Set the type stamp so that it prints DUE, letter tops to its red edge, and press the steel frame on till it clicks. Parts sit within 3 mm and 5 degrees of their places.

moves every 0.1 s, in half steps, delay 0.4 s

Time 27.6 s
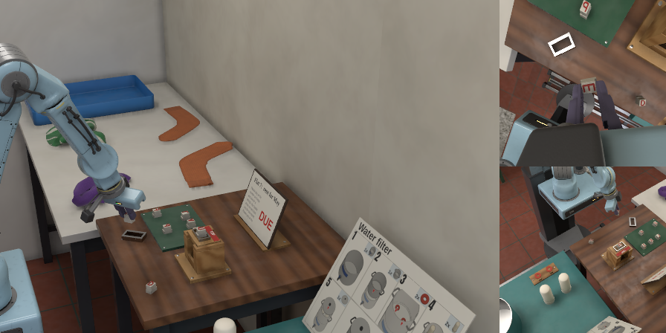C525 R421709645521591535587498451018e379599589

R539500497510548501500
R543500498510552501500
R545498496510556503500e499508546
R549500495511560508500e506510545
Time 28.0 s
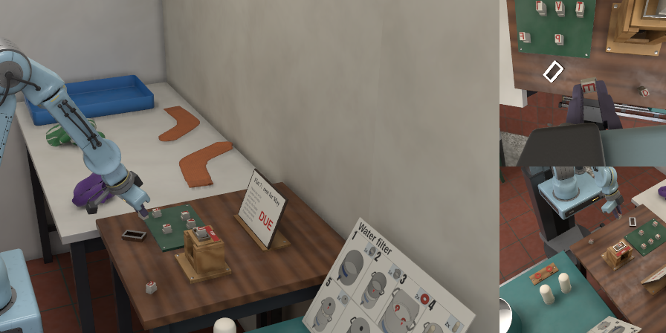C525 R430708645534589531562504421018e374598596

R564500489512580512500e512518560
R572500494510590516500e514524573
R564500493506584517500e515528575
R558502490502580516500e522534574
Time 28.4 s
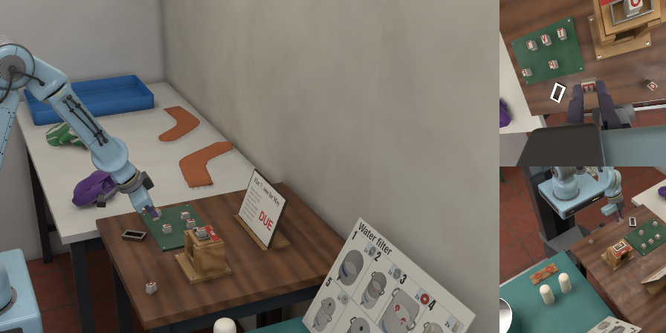C525 R438708644542588524531511406018e373599606

R558502492495582518500
R556502492491582517500
R548500493488576512500
R542500492485566508500
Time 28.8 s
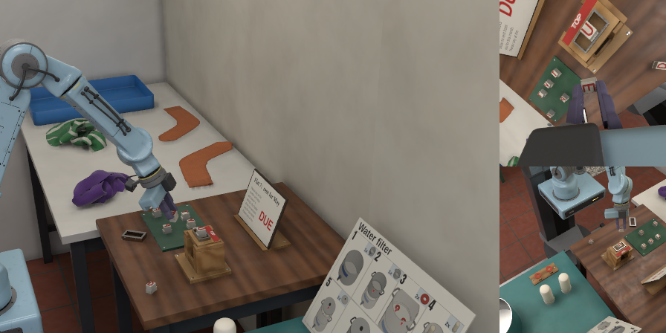C525 R453708642540592503468517407018e376603619

R531502494487548504500
R521506495490534503500
R513518496494520501500
R506526499498508502500
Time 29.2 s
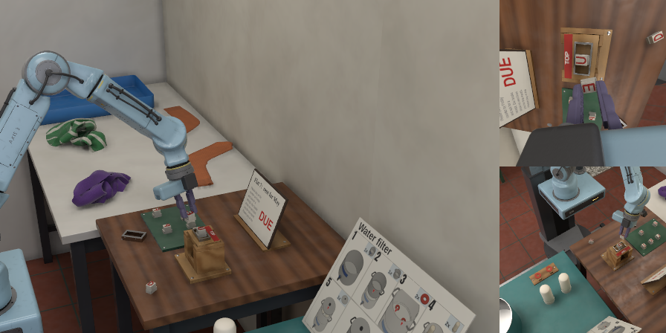C525 R464708641524594477419506441018e384614636

R502516498500502500500
hold
hold
hold
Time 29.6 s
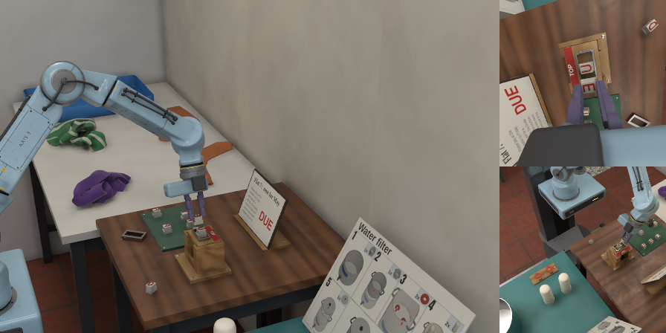C525 R468711640515593466408501460018e390623644

hold
hold
hold
hold
hold
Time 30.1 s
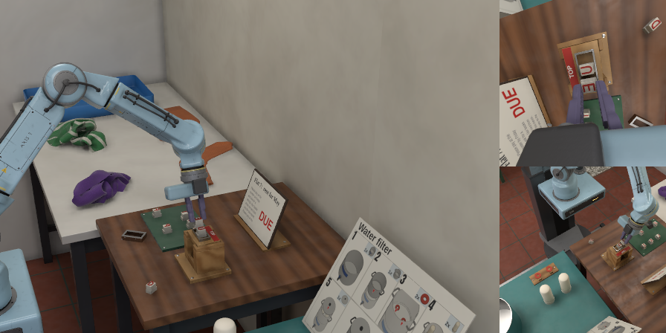C525 R468712640515593466408501460018e390624645

R500502498
R501506496
R501508494
R503508494
R503510496502500498500
R500512498
R498510500
R500510502
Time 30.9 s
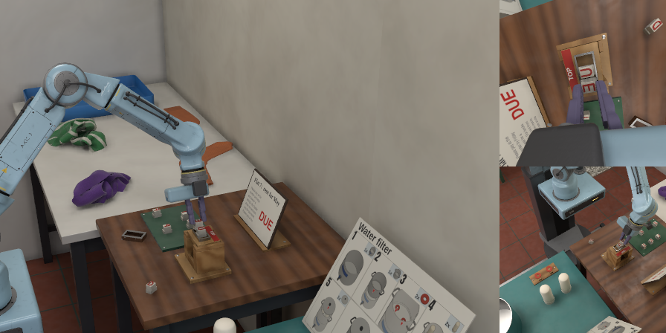C525 R468713639515593466408501460018e391625645

R500510502
hold
hold
hold
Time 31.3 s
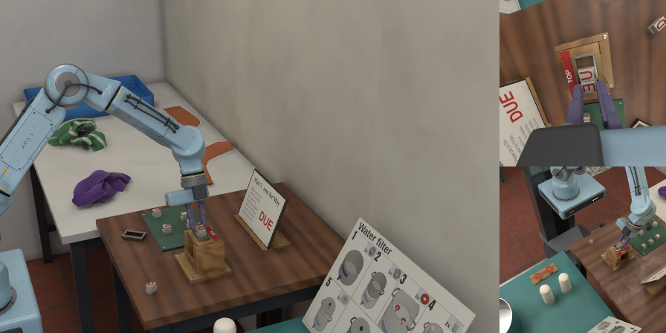C525 R469715639516593467408502461018e392625645

R500502500500500500510
R500502500500500500509
hold
hold
hold
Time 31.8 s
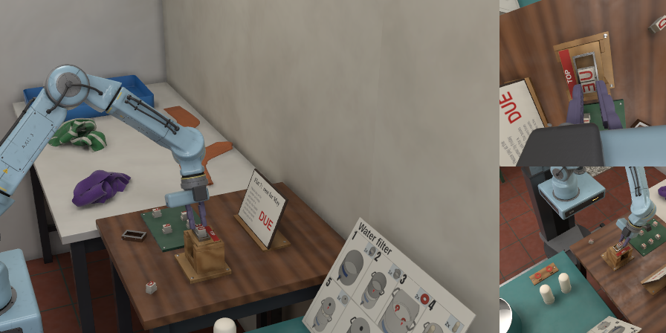C525 R469716639516593467408502460018e392626645

hold
R502496500
R502490500500500500503
R502482500
R497476495500496498500
R481474481501486490500
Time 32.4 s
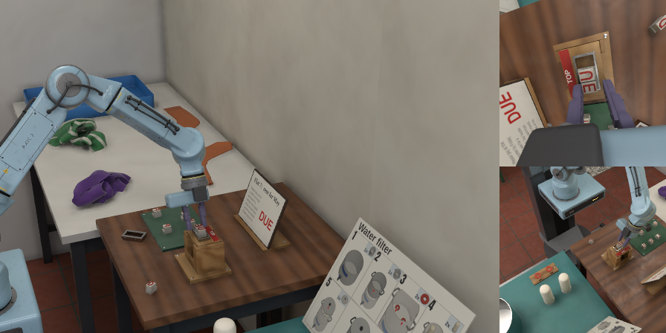C525 R469716639516593467408502460027e392626645

R461478462503474482500
R445490446501464480500
R436510436497460479500
R431540433492460487500
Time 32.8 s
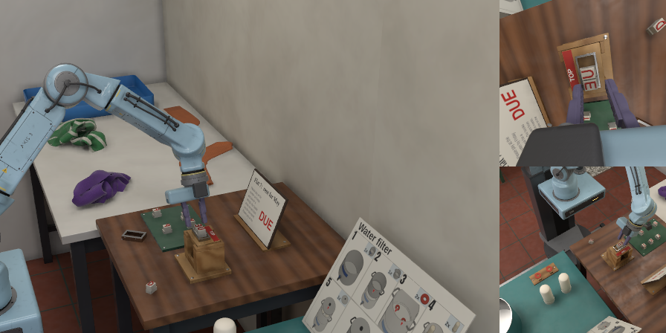C525 R469713639517593467409502459030e391624644

R427566433486460496500
R427578433483464506500
R432578438482470512500
R452560457486480510500
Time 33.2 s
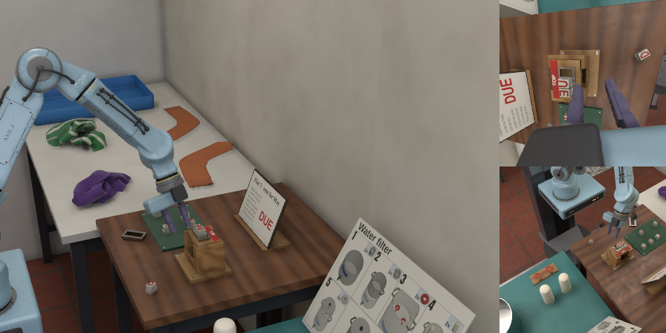C525 R458711628537589474422514439030e378612637

R473538476493488507500
R487516490497494504500
hold
hold
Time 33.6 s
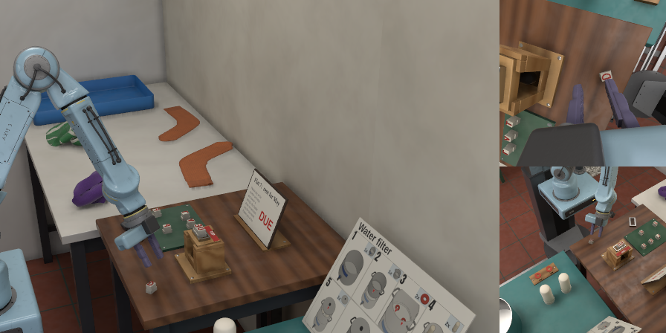C525 R442727613542587475442505419030e378614641

hold
hold
hold
R504510499500500502500
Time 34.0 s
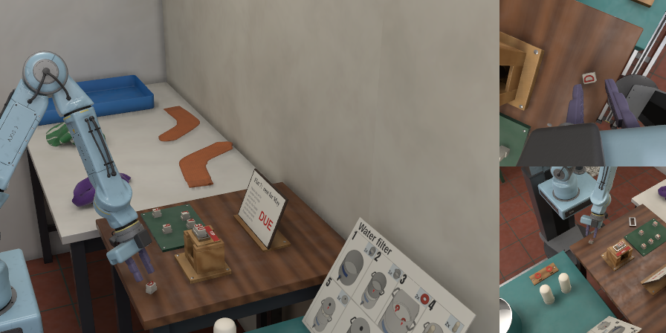C525 R439732610541588475447500415030e381617643

R506518499
R508524497
R507526497
R507522497
R505514497
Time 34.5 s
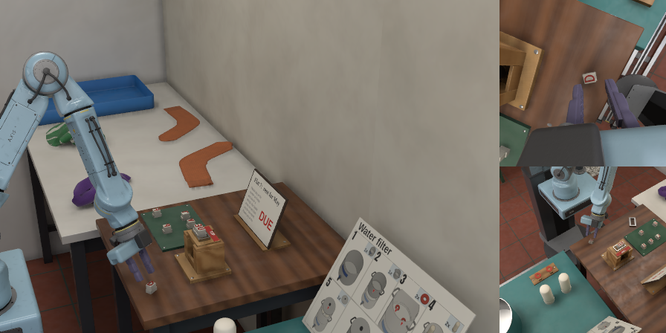C525 R439733610540588475447500415030e382618643

hold
hold
hold
R498500498500498500484
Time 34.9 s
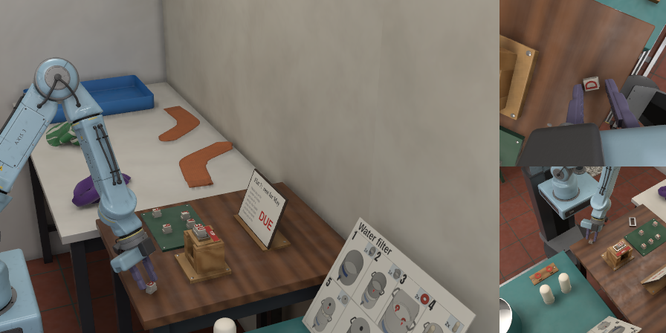C525 R441738610540588475447500415030e387622645

R496498497
R496498497
hold
hold
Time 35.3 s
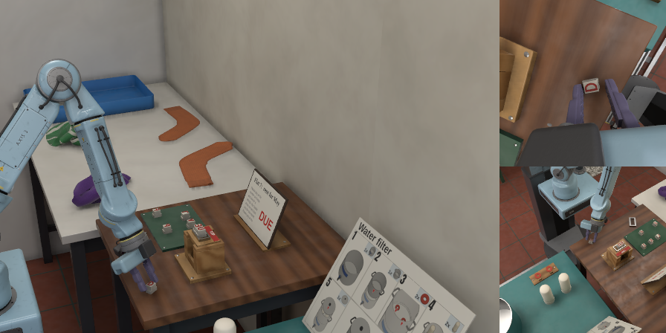C525 R441739609540588475447500415030e387623645

R500500500500500500491
hold
hold
R500480500
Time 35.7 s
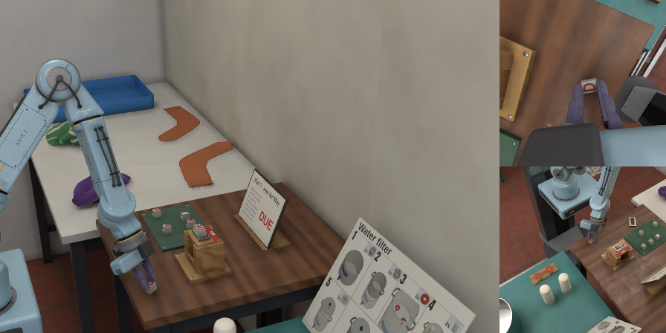C525 R440738609540588475447500415018e387622645

R502454500500498500500
R506420503500488500500
R511394508500478502500
R517390510498464502500
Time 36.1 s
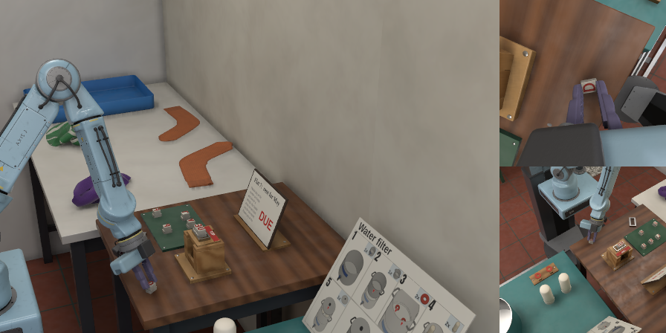C525 R440738609540588475448500415018e387622645

R524402514496450499500
R528440516494444499500
R528474516494442497500
R526494516494446497500
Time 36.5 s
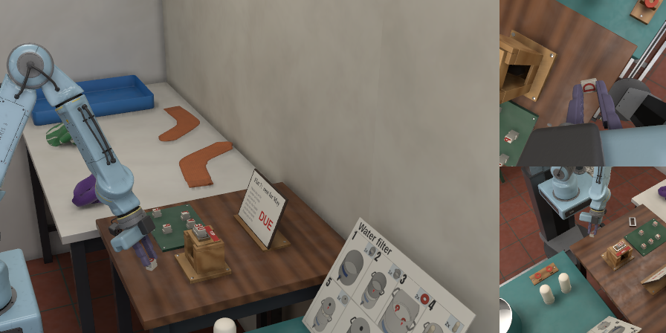C525 R442719610542588480458499409018e377609633

R522498513494452497500
R519500511494458499500
R516502512492462499500
R517500510492462499500
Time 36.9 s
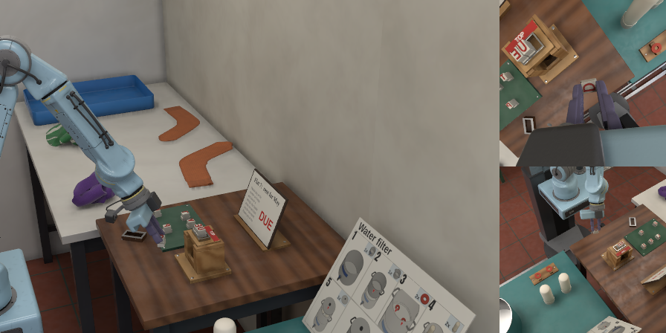C525 R448708613549587495499495400018e371600613

R516500512494462499500e525504455
R517502509496464501500e525506455
R515502510494464501500e525508455
R516500512492460501500e528508447
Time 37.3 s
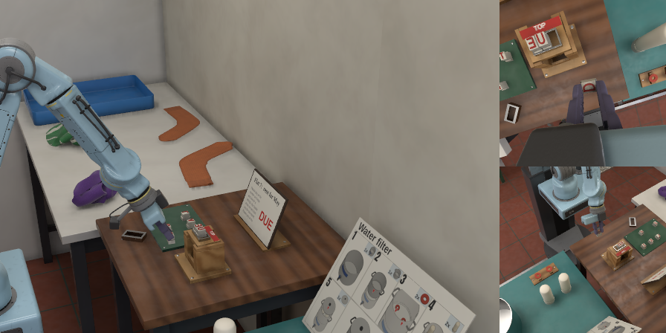C525 R452708616549587506530489405018e376599604

R517500509494458501500e531512442
R517502510493458503500e532516444
R516502512493456505500e535520442
R518502515493450507500
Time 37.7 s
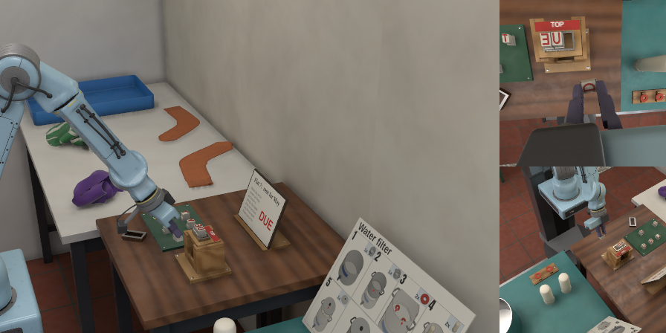C525 R455708618546587515555485418018e381600595

R520502515495440509500
R524502516496432512500
R526500518500426514500
R523500520504424515500
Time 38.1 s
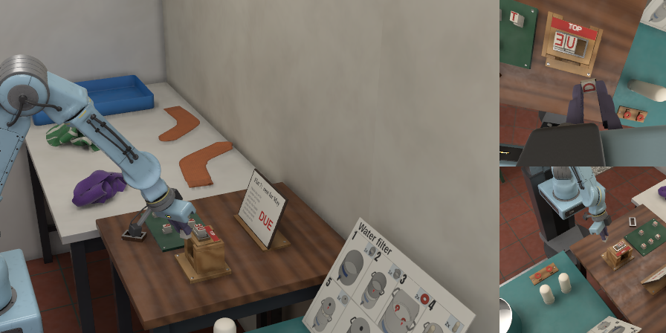C525 R459708621537590524579483441018e388604583

R522500517508426515500
R520500515512434516500
R514502512512446512500
R509506509509462507500
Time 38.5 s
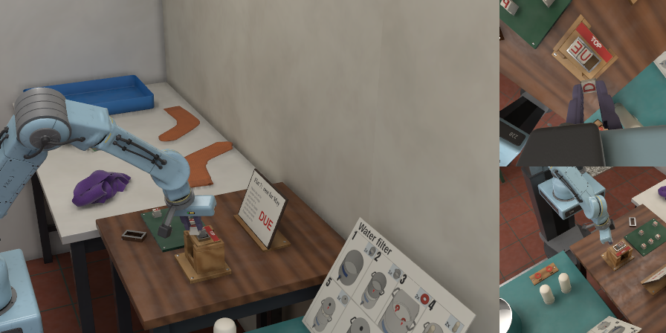C525 R464708624513593535599491489018e401615565

R505514507505478505500
R504524503504490503500
R500520500
hold
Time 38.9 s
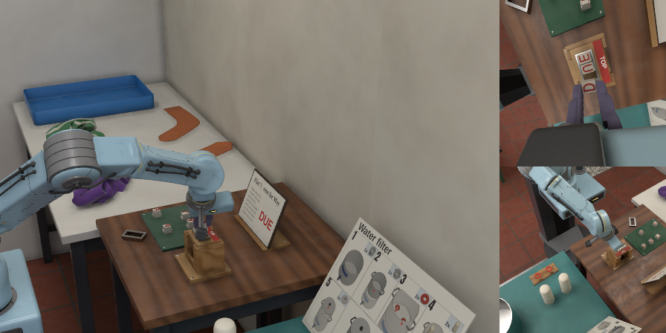C525 R468708627486589543594499533018e415632556

hold
hold
hold
hold
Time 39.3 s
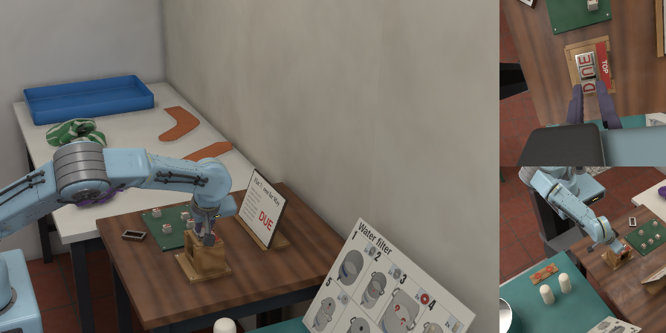C525 R468712628482588543592500540018e419638555

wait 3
R500502502
R499504506500500502500
R499506508
R499508508500502502500
R499510504
R500510500
R500512500
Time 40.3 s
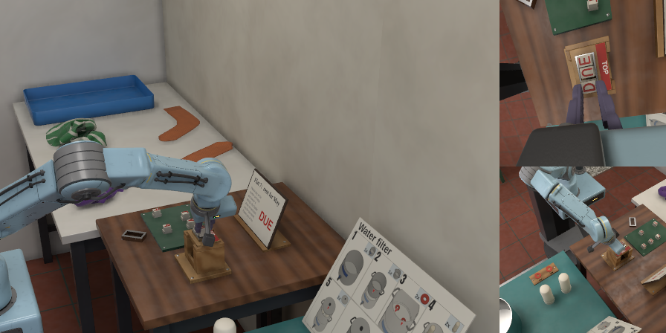C525 R468712628481588543592500539018e420638556

R498512500
hold
hold
hold
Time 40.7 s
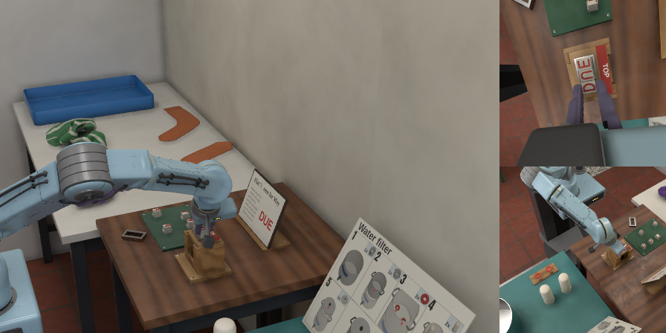C525 R468714629481588543592501539018e421639557

R500502500500500500510
R500502500498500500509
hold
hold
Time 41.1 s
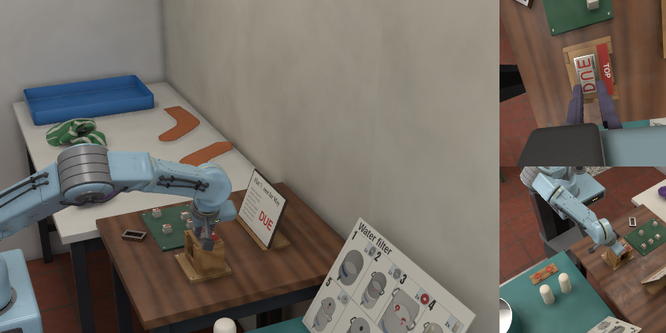C525 R468715629481588543592501539018e421639556

hold
hold
R500496500500500500519
R498490498
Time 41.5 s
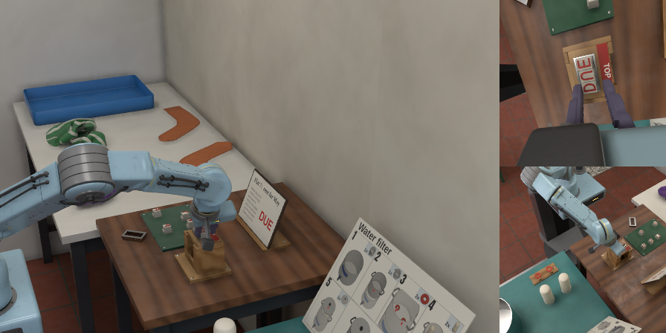C525 R468716629481588543592501539027e421639557

R496480499500498498500
R493472505501498494500
R479474517501494478500
R465482529499490462500
R450490541496484447500e453442505
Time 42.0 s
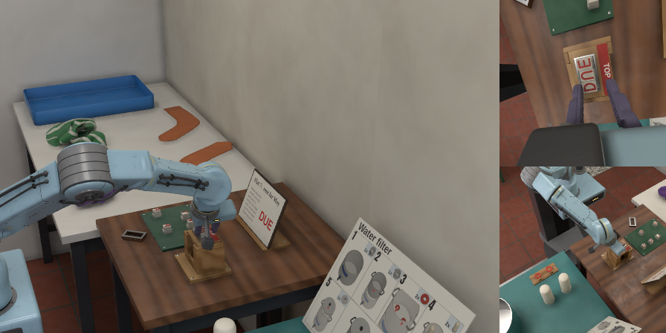C525 R468715629481588543592501539037e421638557

R441496548493480438500e449438519
R439498548490478442500e449432547
R445498545486480456500e449432573
R450500541483482463500e444432595
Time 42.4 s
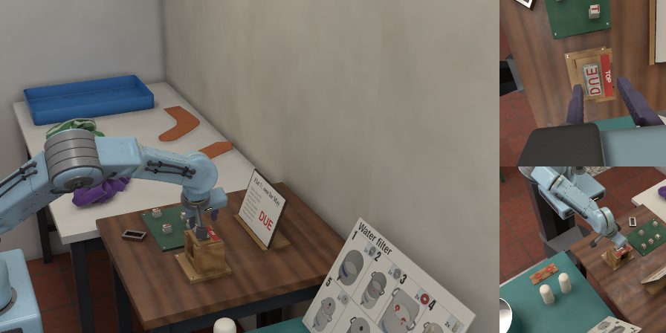C525 R463710633494591542589486543046e414630557

R448500539481482467500e440438607
R439500542472480472500e444450607
R433504547463478475500e455468601
R433522545460478480500e485494591
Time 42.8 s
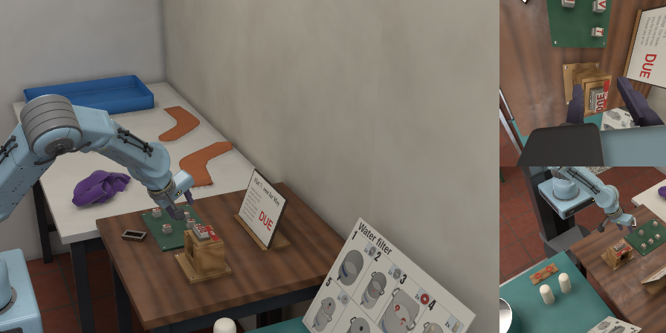C525 R451709643525590536569457558046e404616567

R433544545455478488500e515516591
R435562543452478495500
R431580543451478501500
R438584538457480506500
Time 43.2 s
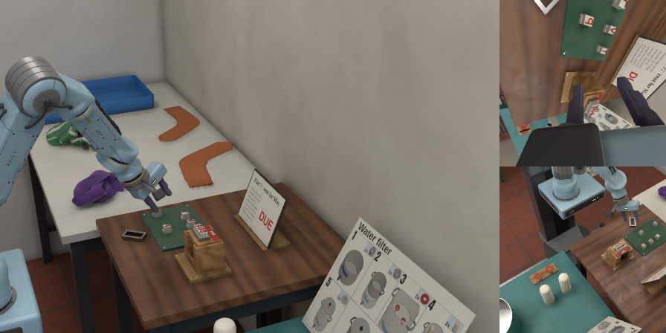C525 R438710652540589523549458576046e392606589

R462566525471488506500
R480540511486494502500
R493518503
hold
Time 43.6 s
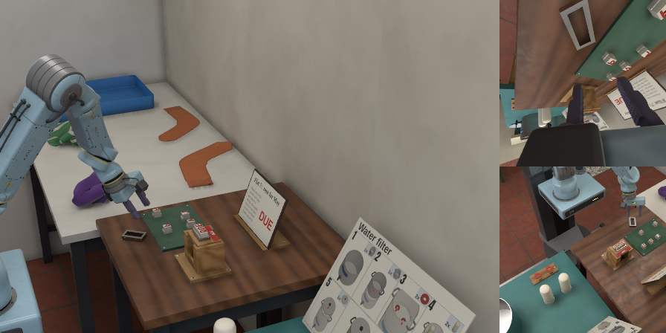C525 R423723662543590499533486593046e399613611

hold
hold
R500508498500500502500
R500518498
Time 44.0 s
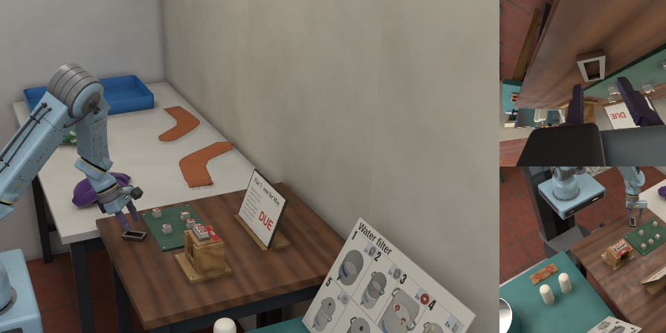C525 R417733665541590489527500596046e403621624

R502526498
R504530499500498500500
R504524499
R502516498
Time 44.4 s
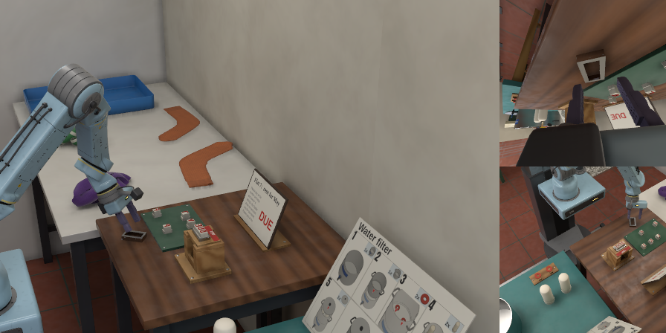C525 R417734665541591489527500596046e403621624

R500506500
R500502500
hold
hold
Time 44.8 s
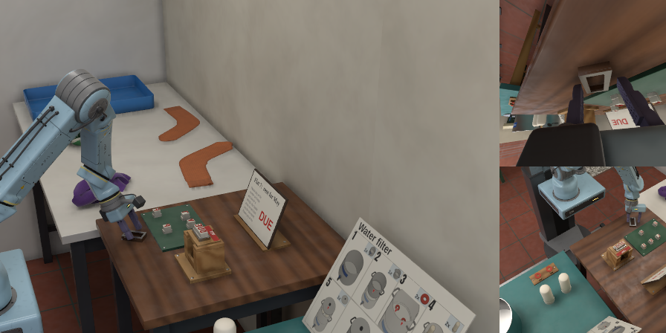C525 R418739665540591489526500596046e406625626

R502502502500500500478
R501502504
hold
R500500502
hold
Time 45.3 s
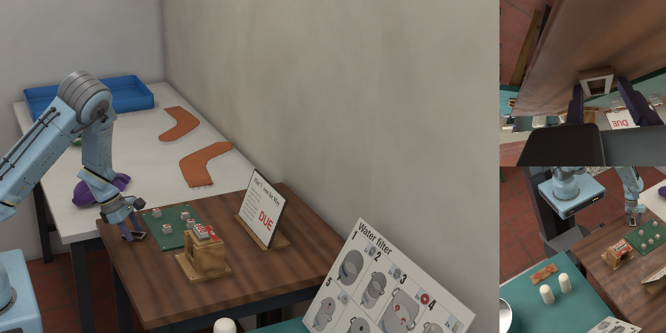C525 R418740665541591489526500597046e407625626

hold
hold
hold
R502490498
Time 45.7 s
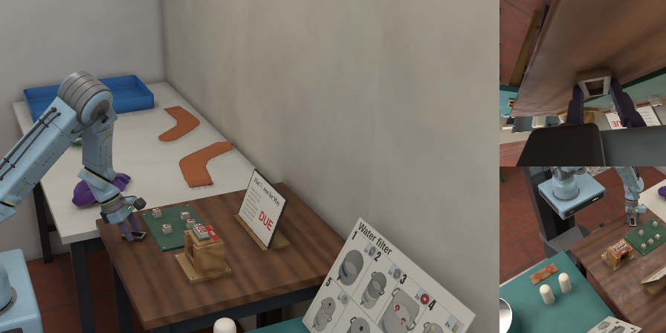C525 R418741665541591489526500596035e407626627

R507474495502504498500e495484481
R522446485507510495500e484464459
R540420473509518491500e466444441
R558408462514528488500e458440427
R574406452518536486500e457444423
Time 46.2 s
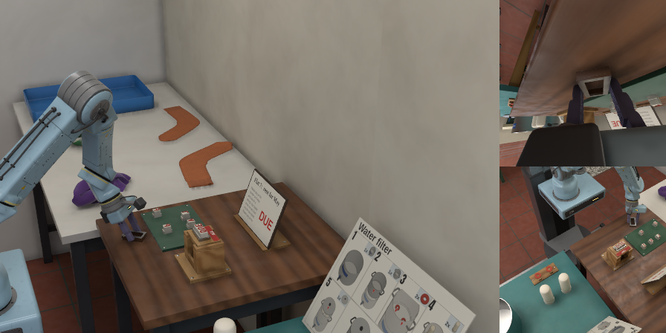C525 R419740665541591489526500597034e407625626

R581416445518540488500e464456428
R579432445513540494500
R581458443508542501500
R581482441503544508500
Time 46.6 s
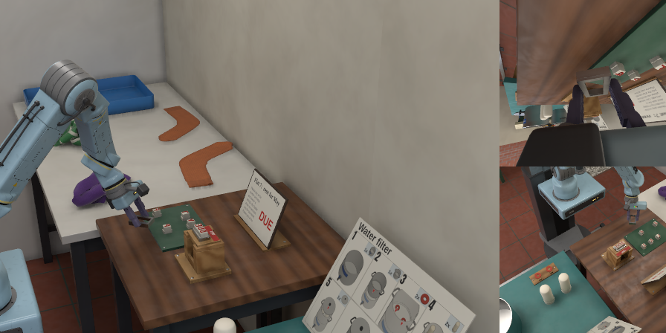C525 R427724660545589490538491592034e400615614

R577498442498546514500
R573502442493546519500
R566500447489544519500
R553502457488536516500
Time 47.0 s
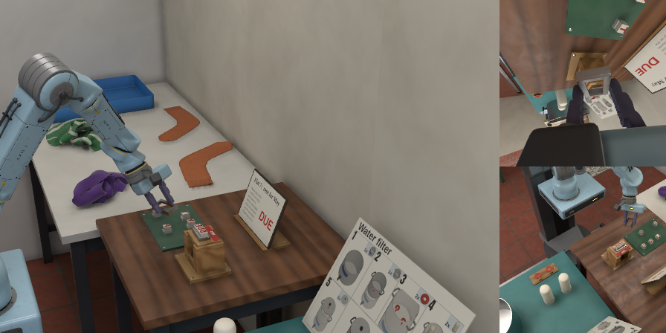C525 R444710648545588485564480574034e396609602

R532506472488524510500
R516512486493512505500
R507508495
Re507506495
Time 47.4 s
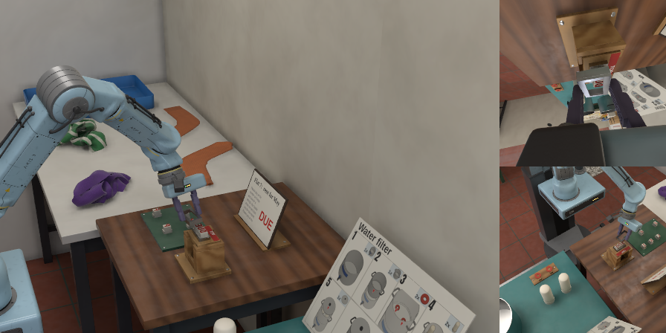C525 R460709635525592469587493549034e405615599

hold
hold
hold
hold
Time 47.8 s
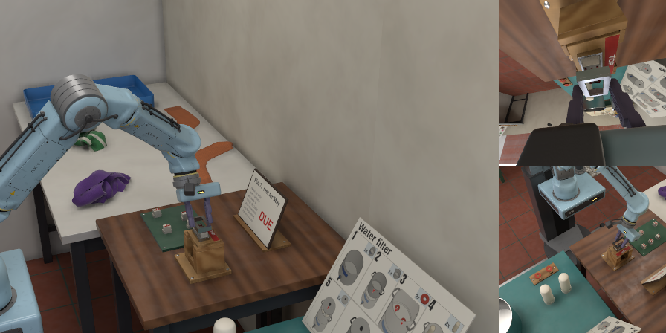C525 R465711631516591462592500538034e410620600

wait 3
R500502500500500502500
R500508502
R502512502499498504500
R502510502499498506500
R502510502
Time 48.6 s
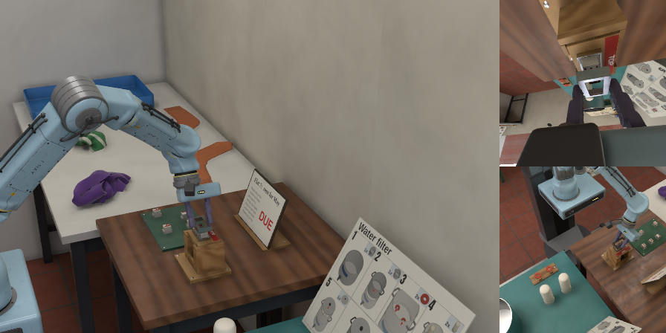C525 R465711631516591462592500538034e411620600

R500512502501500504500
R500512500501500504500
R502510498
R502508500
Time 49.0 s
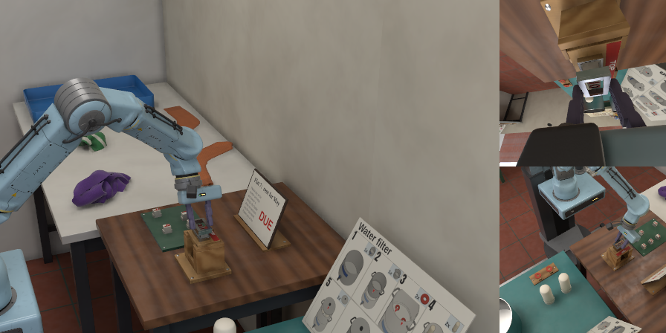C525 R465713631514591461592503539034e412622600

R500508500
R502500500
hold
hold
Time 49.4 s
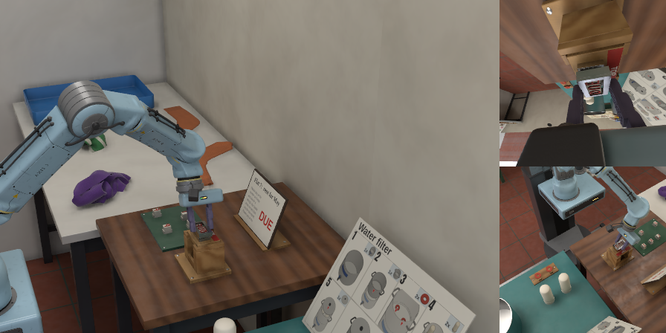C525 R465715632512592462592505539034e414623600

R500502500
hold
hold
hold
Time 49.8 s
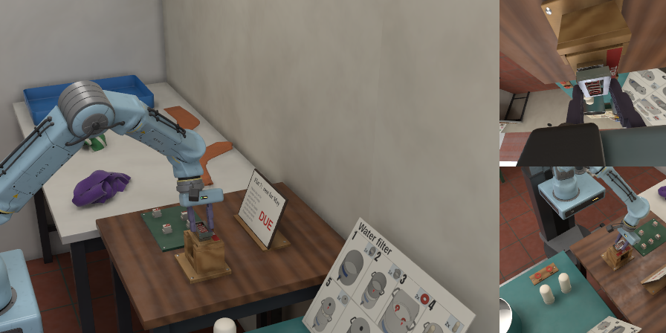C525 R465715632511592462592505539034e414623600

R498498500
R496496501500498500500
hold
R500498500
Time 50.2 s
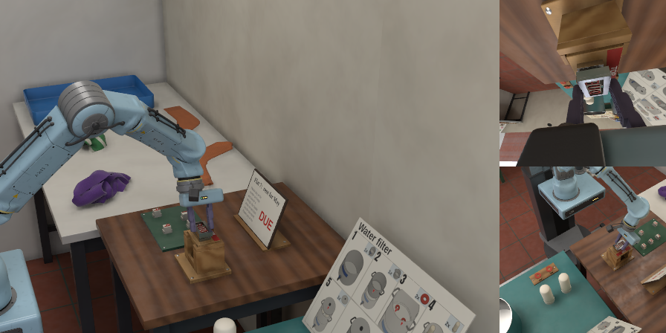C525 R465715632511592462592505539034e414623600

hold
hold
hold
R500502500
